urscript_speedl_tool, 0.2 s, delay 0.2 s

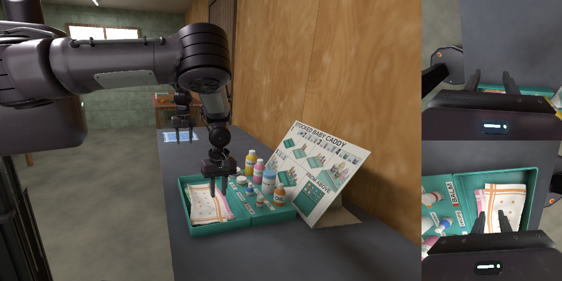R 31 402 637, 1 100 1, -96 1 -28, 29. L -123 333 978, 1 100 0, 96 -1 28, 50. Base. Camera 493, 0 32 95, 100 -1 0

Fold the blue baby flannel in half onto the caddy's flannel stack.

speedl(in_tool([-0.191, 0.054, -0.067, 0.00, 0.00, 0.00]), a=5) # right
rq_move(160) # right
speedl(in_tool([0.002, 0.000, 0.001, 0.00, 0.00, 0.00]), a=5) # left
rq_move(138) # left
set_base([0.000, 0.000, 0.00])
